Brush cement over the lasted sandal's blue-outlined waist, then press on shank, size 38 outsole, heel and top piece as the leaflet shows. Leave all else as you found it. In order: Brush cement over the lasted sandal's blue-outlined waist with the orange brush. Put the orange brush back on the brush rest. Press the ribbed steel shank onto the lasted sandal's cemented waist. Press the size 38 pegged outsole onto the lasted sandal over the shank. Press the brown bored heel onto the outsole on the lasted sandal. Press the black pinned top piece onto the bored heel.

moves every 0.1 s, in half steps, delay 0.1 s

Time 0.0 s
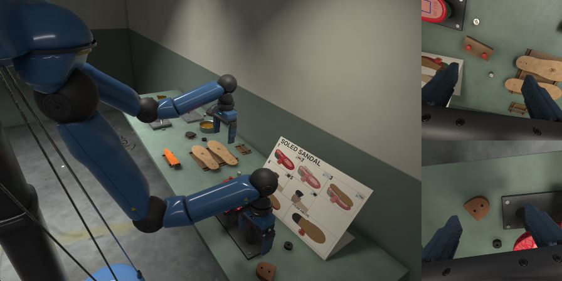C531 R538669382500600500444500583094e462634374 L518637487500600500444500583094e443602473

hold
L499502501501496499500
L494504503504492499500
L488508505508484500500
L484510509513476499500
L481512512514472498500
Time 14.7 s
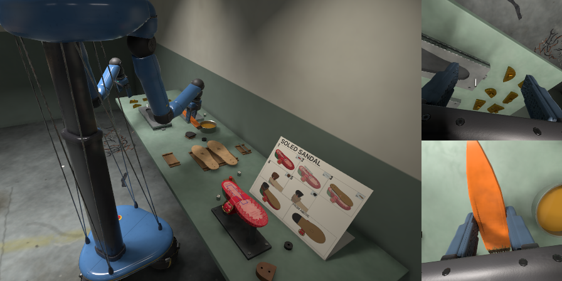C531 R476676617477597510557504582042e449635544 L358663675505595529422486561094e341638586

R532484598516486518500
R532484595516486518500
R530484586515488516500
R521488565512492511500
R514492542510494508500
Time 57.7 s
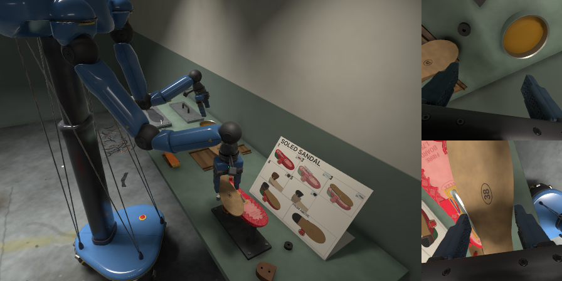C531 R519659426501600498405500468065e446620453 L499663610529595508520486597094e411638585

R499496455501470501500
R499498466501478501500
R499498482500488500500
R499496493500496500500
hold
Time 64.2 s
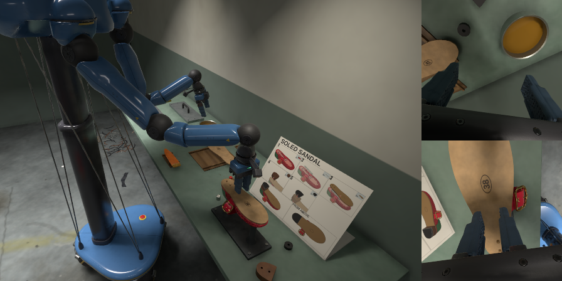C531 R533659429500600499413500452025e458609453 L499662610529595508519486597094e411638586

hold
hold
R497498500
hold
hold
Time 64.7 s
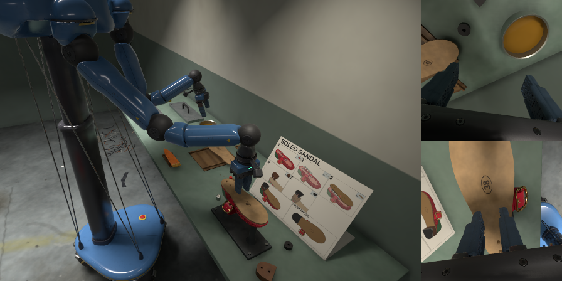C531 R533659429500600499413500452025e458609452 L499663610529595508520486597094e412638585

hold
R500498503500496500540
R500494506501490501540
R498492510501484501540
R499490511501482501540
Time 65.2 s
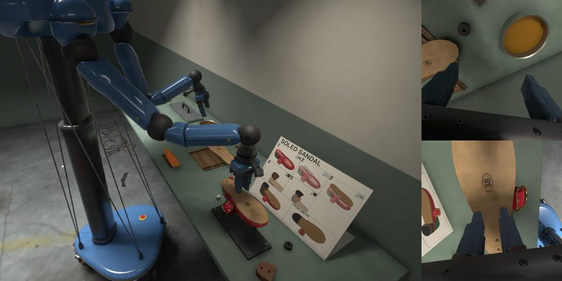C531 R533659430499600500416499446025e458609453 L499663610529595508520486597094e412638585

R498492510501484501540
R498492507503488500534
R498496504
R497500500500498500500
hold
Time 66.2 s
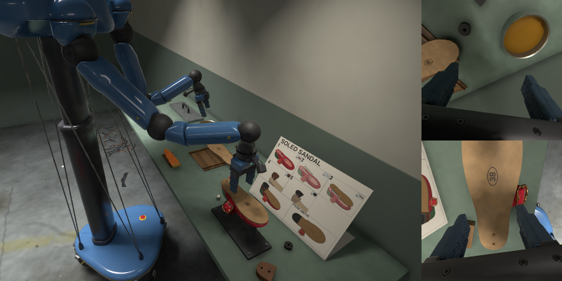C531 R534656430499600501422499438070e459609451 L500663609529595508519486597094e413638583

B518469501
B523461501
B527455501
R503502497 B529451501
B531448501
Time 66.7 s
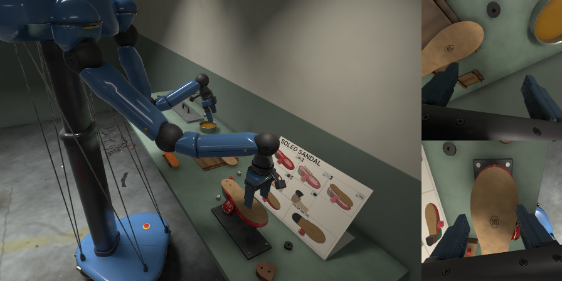C531 R547657407499600501422500438070e472609429 L512663586529595509519486597094e425638561

B531447501
B531447502
B530449502
B528452501
B525457500
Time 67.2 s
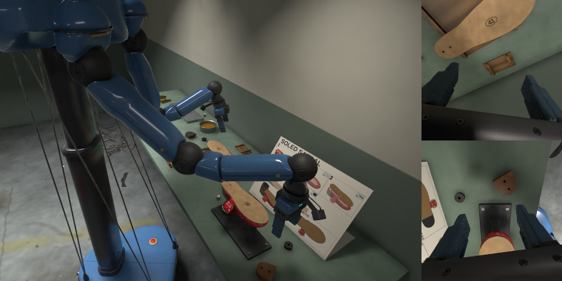C531 R564658379499600501422500437070e489609400 L528663557528595509519485597094e441638532

B522464501
B518471501
B512479501
B507488500
hold
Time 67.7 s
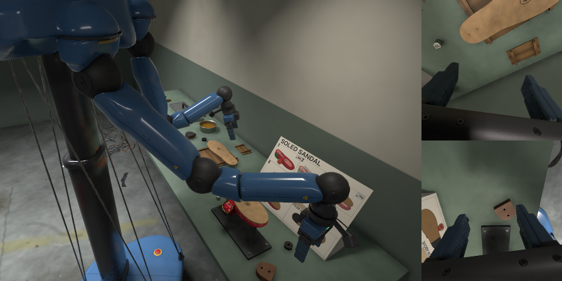C531 R573658364498600501422500437070e497609386 L537663543528596509518485597094e450638517

hold
hold
hold
hold
hold
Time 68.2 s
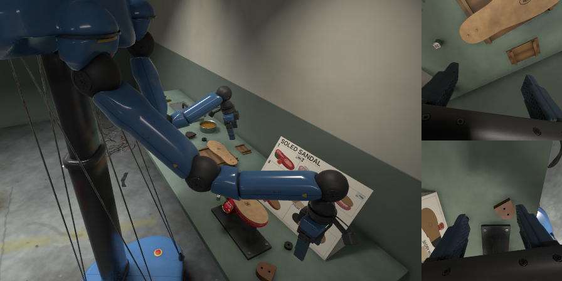C531 R573657366499600501422499437070e497609386 L536663544529595509518486597094e450638518

R493514501500496500500 B500500500
R481528512500490500500
R468546521499482499500
R461562525499478499500
R455574528500474500500
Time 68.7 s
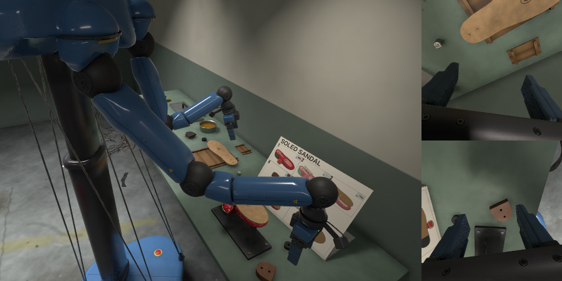C531 R567667369499600500430499428070e490616389 L536663544528595509518486597094e450638518

R455578528501474499500
R455576525500474497500
R458568522499476499500
R466550520500482500500
R478532515500490500500
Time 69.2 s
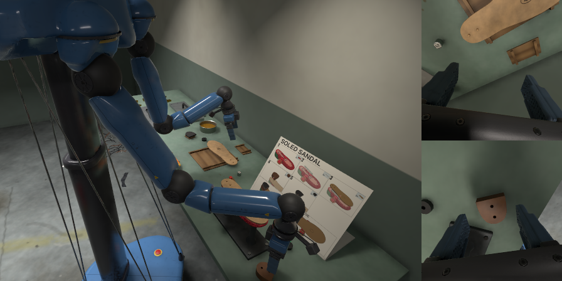C531 R555686375500600500448500414070e478627394 L537663543528595509518486597094e450638518

R490516507500494500500
R499504501500498500500
hold
hold
R499518501
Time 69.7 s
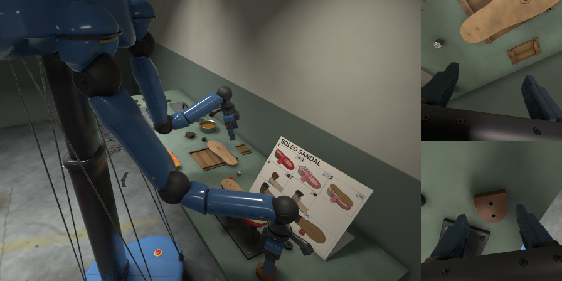C531 R554688376500600500450500413070e476627394 L537663543528595509518486597094e450638518

R497538503
R497556503
R499562501499502499500
R500550500
R500532500
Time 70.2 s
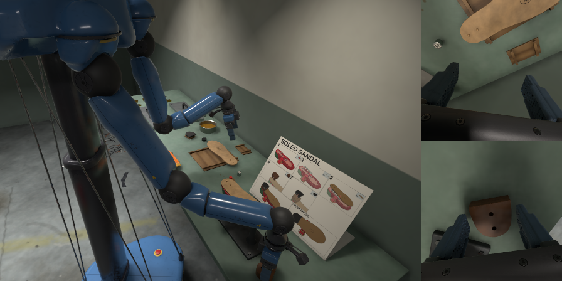C531 R554702377500600500450500414070e477627394 L537663543528595509518486597094e449638518

R500514500
hold
hold
R500500500
hold
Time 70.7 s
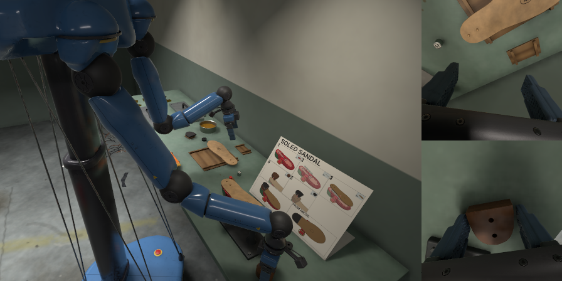C531 R554704377500600499450500414070e478627394 L536663543529595509518486597094e449638518

R500500500500500500460
R500500500500500500460
R500498500500500500460
hold
hold
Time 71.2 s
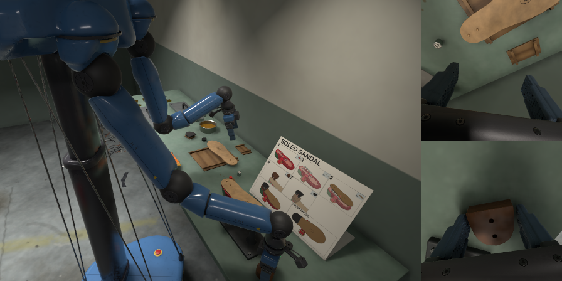C531 R554704377500600499450500414060e478627394 L537663543528595509518486597094e449638518

R497500500500500500460
R500496500500500500490
R500480500500500500490
R500458500500500500490
R499440501
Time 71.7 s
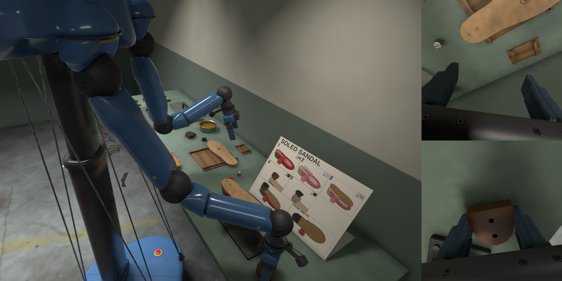C531 R554699377500600499450500414059e477627395 L537663543528595509518486597094e450638518

R501426501
R514416509499508501500
R529412523497516503500
R542416537497520503500
R550420549497520503500
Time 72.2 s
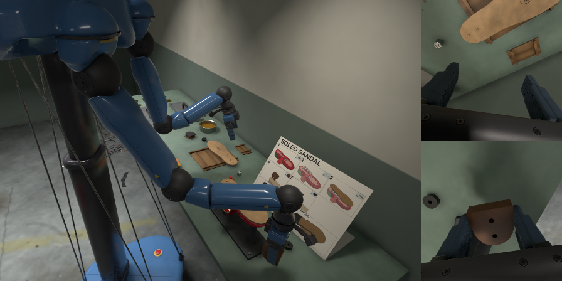C531 R560677382499600498441498419059e481625396 L536663543529595509518486597094e449638518

R549426563498518504500
R543430571497518503500
R533434575499516501500
R528442575499514501500
R517458560499510501500
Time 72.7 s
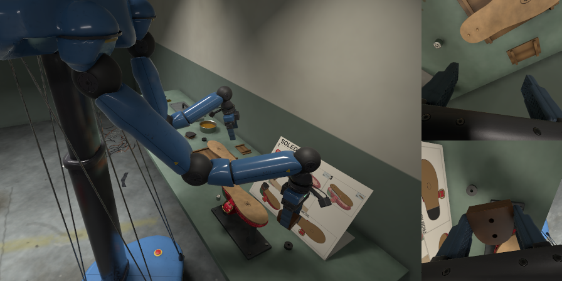C531 R571659401496600496429494430059e494615404 L537663543528595509518486597094e450638518

R509472540500508500500
R505486520
R501496504501500501500
R499500499
hold
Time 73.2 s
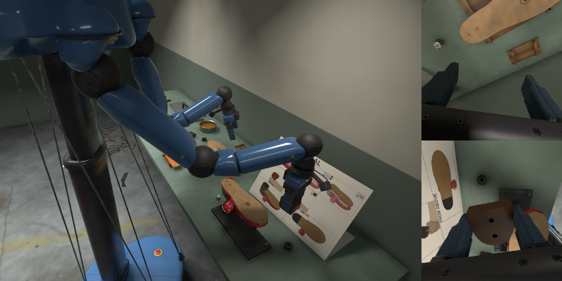C531 R572655406496600496427494432059e497612407 L537663543528595509518486597094e449638518

B499500500
B492499500
B479499500
B464498499
B452497499
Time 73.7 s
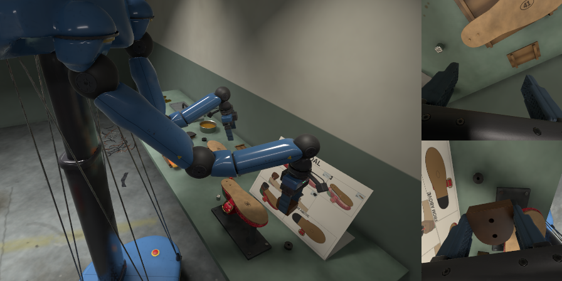C531 R566656406494600496427493432059e488612406 L530664543528596509519486597094e441638517

B445496499
R487490498500500497500 B442496499
R497498500 B445496499
B452496499
B463497500
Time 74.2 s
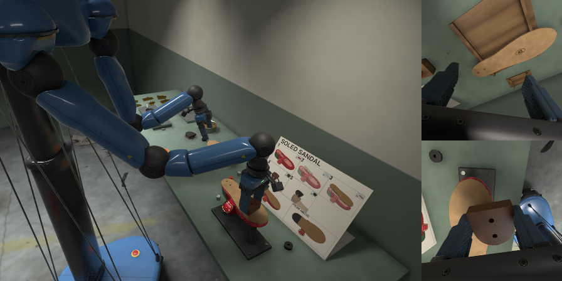C531 R532654403497600496426495432059e457613404 L497662541529595509519485597094e411638515

B476498500
B490500500
hold
hold
hold
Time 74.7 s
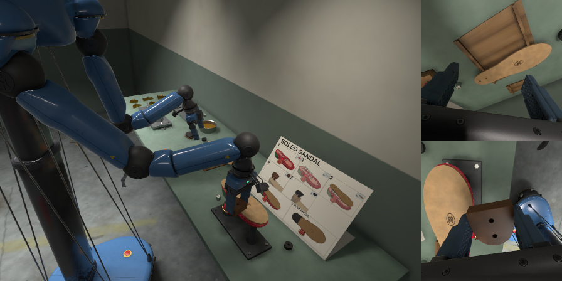C531 R527655403496600496426494432059e451613404 L492663540529595509519486597094e405638515

hold
hold
hold
hold
hold
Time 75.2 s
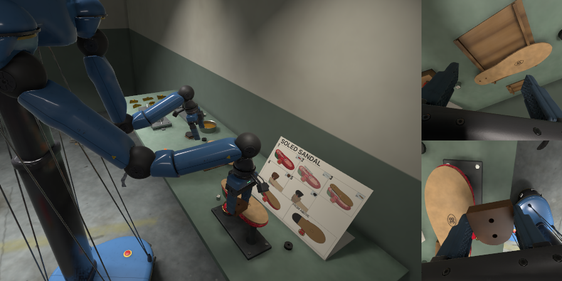C531 R526655403496600496426494432059e451613404 L491662540529595509519486597094e405638515

hold
R501500518500502500500
R495498542500506500500
R490498569500508500500
R486498591501510499500
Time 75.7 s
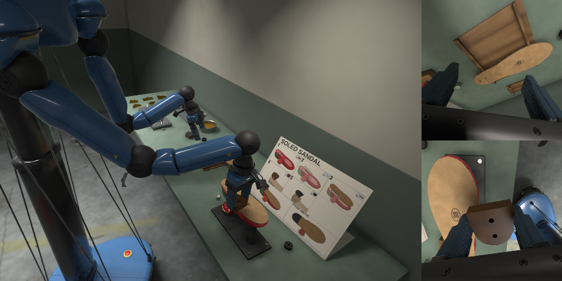C531 R526655412496600496424494435059e451613408 L492663540528595509519486597094e405638515

R485498603501512499500
R485498605501514499500
R484496607501514499500
R481494604503514497500
R478494598504512496500
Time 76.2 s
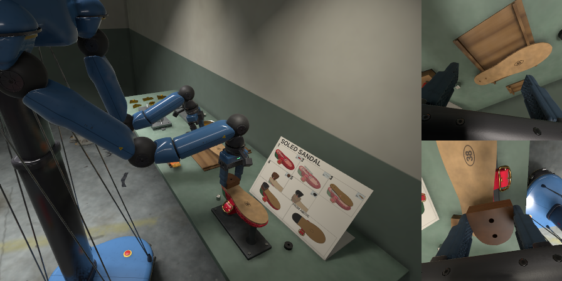C531 R522654441497600498416496446059e448613420 L492663540528595509519486597094e405638515

R479494592502512496500
R482494570502510496500
R491496546503506497500
R496498522
hold
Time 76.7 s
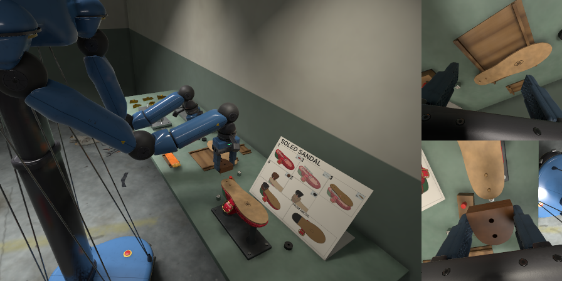C531 R518653457500600499412500452059e446612428 L492663541529595509519486597094e405638515

hold
hold
R506506486
R514514471
R520518457
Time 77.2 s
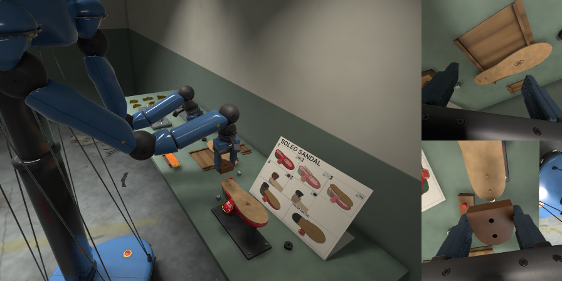C531 R520655454500600500412500452059e447612426 L492663541529595509519486597094e405638515

R525522450
R520524460
R514522474
R506518489
R500516497499502499500
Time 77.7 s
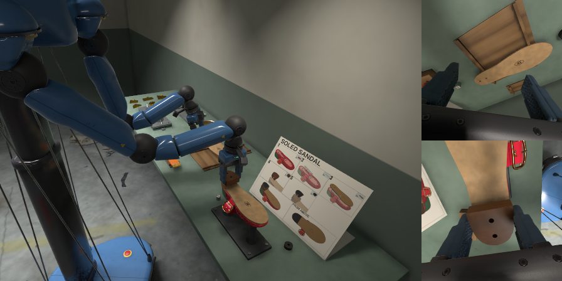C531 R525661445500600500412500452059e449612422 L492663540528595509519486597094e405638515

R497512500
R500510500
R501510499
R500508500
hold
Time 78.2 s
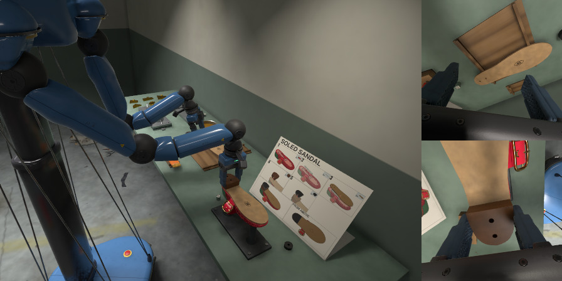C531 R524664445500600499412500453059e448612422 L492663540529595509519486597094e405638515

hold
R499502499500500500513
hold
hold
hold
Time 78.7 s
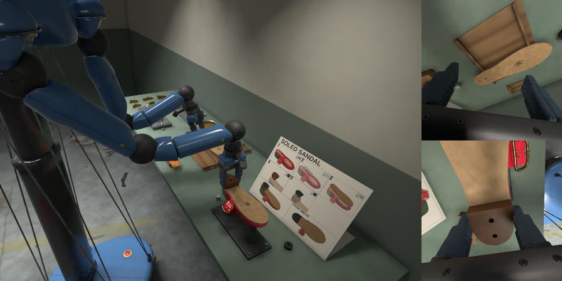C531 R524664445500600499412500453065e448613422 L492663540529595509519486597094e405638515

hold
hold
R501496501
R497486506500498500500
R494476508
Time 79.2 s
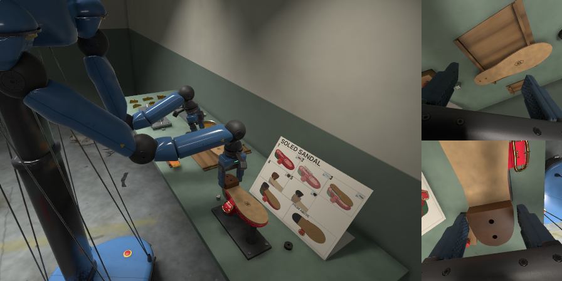C531 R524663446500600499412500452072e448612422 L492663540529595509519486597094e405638515

R494472508
R494474508
R497484506
hold
hold
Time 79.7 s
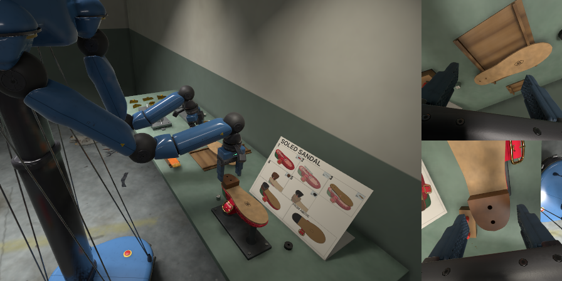C531 R523658447500600499412500452072e448612423 L492663540529595509519486597094e405638515

hold
R500500500500500500460
R499500501500500500460
R499498501500500500460
hold
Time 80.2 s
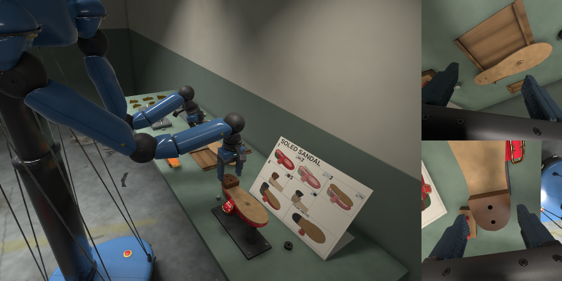C531 R523658448500600499412500452058e448612423 L492663540529595509519486597094e405638515

R500500500500500500460
R500500500500500500460
R499500499500500500468
hold
hold
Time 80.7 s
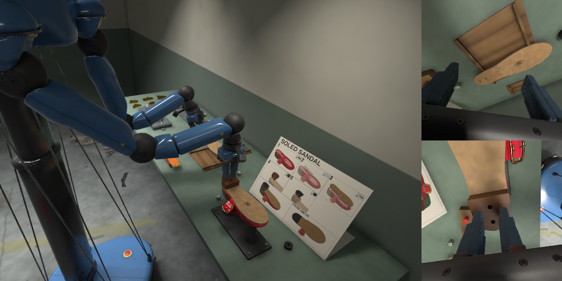C531 R523659447500600499412500452010e448612423 L492663540529595509519486597094e405638515

R500498500
R500500500
R500508500
R500516500
R500518500
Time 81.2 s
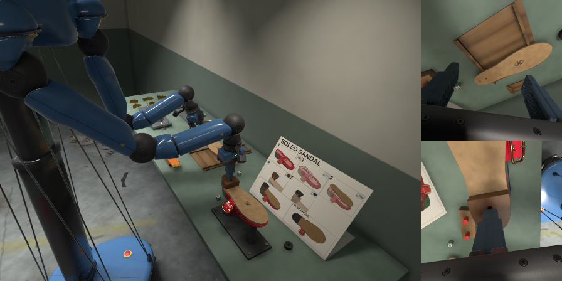C531 R523660447500600499412500452000e448612423 L492663540529595509519486597094e405638515

R500518500
R500522500
R500528500
R500534500
R500538500
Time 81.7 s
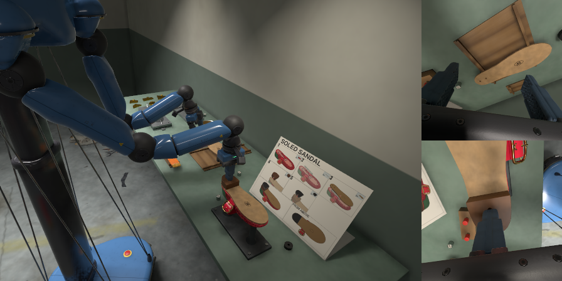C531 R523661448501600500412501452000e448612423 L491662540529595509519486597094e405638515

R500540500
R500538500
R500526500500498503500
R500512500
R500490500
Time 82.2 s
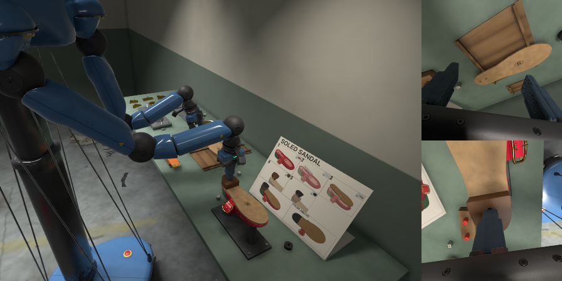C531 R523661448500600500413500451000e448612423 L491663540529595509519486597094e405639515

R500466500500500500500
R500456500
R497464500
R496480498
hold
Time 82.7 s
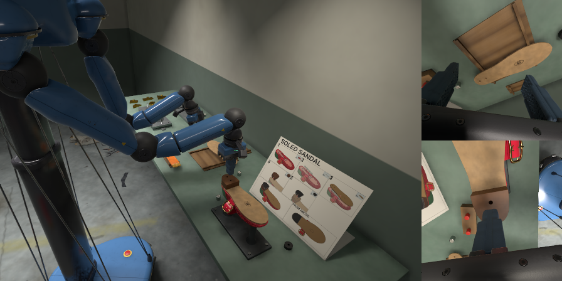C531 R523653448500600500413500451000e449611423 L492662540529595509519486597094e405638515

R500502500
hold
hold
hold
R502498485500500500540 L495504515501504501480
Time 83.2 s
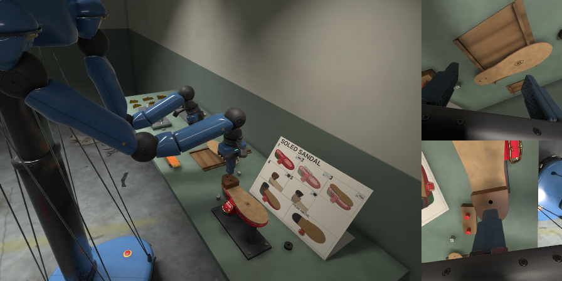C531 R523653448500600500413500451000e449611423 L492663540528595509519486597094e405638515

R506500465500500500540 L491512532501510504500
R509500441500500500540 L487522555501514507500
R514500423500500500540 L485528573501520510500
R516500410500500500540 L482530584502524511500
R514500406500500500540 L480532588502524511500
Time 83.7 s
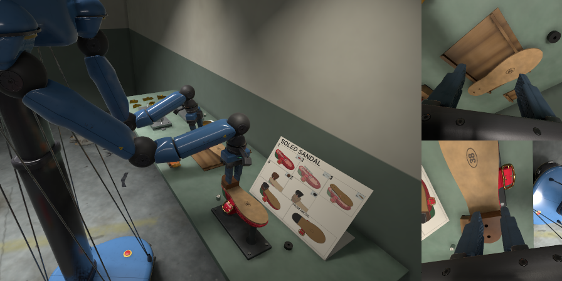C531 R526653430500600500413500451042e450613415 L488669557522597505535487593074e407637520

R513500404500500500540 L477534591502524511500
R514500406500500500538 L477532591501524513500
R514500411 L479532590501524513500
R512498418 L479532590501524513500
R509498438 L477532591501524513500
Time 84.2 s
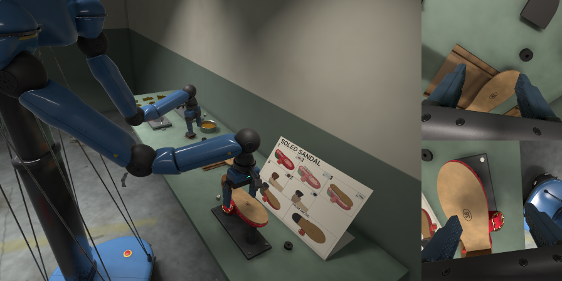C531 R530654405499600500413500451094e452612404 L483678582511599502557492582074e414634532

R506498459 L477532591501524513500
R502500482 L477530585501524513500
L479526578501522510500
L484520560500516508500
L490512539500510506500
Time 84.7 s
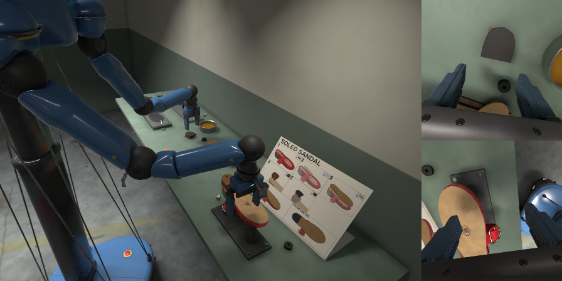C531 R530653400500600500413500451094e452611401 L477686604501600499573500568074e422626546

L496504517
hold
L499498499
hold
hold
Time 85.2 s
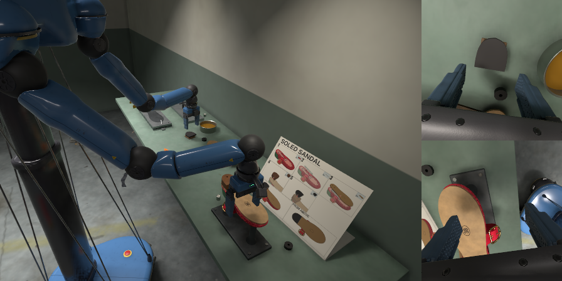C531 R530653400500600500413500451094e452611401 L477687606500600500574500567074e422625547

hold
L499518501
L494538503
L493552504
L494556503
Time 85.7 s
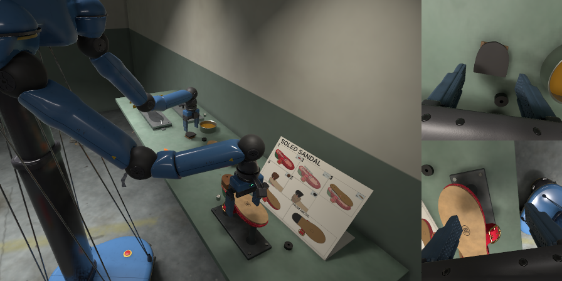C531 R530653400500600500413500451094e452611401 L476694606500600500574500567074e422624548

L497548500
L500532500
L500514500
hold
hold
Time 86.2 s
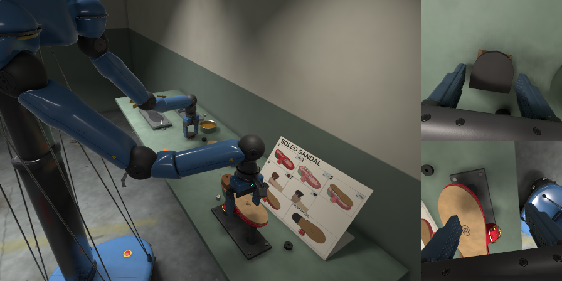C531 R530653400500600500413500451094e452611401 L476702606500600500574500567074e423623549

hold
hold
L500500500501500501460
L500500500501500501460
L500500500500500500460
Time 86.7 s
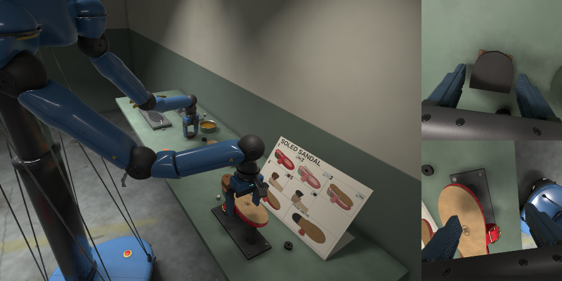C531 R530653400500600500413500451094e452611401 L476702606499600500574500567074e423623549

hold
hold
L499498501500500500460
L500498500500500500490
L500498500500500500490
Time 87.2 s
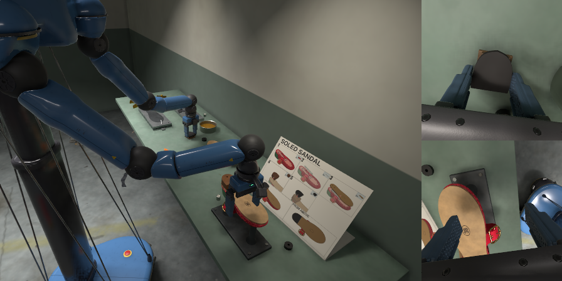C531 R530653400500600500413500451094e452611401 L475702606500600500574500567055e423623549

L500488500500500500490
L500470500501500499490
L502452496
L502438487
L511436468500502500500
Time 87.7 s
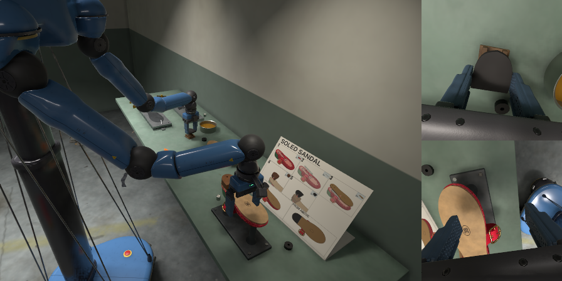C531 R530653400500600500413500451094e452611401 L476692605500600501574499567055e421625547

L523448436499504499500
L533460411499506499500
L537468401499506499500
L539472397499506499500
L538474396499506499500
